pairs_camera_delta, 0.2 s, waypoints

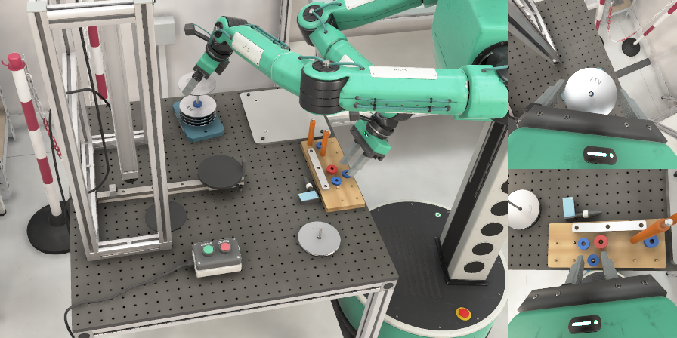R 251 -8 1685, -50 72 48, -36 -67 65, 34. L -160 -249 1753, -50 47 72, 34 -66 67, 104. Base. Camera 1231, 4 -70 -71

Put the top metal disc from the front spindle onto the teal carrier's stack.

R: position x=+0 y=+7 z=+7 rotation rx=+0.0 ry=+0.1 rz=+0.0 | L: position x=-1 y=+9 z=+9 grip=-7
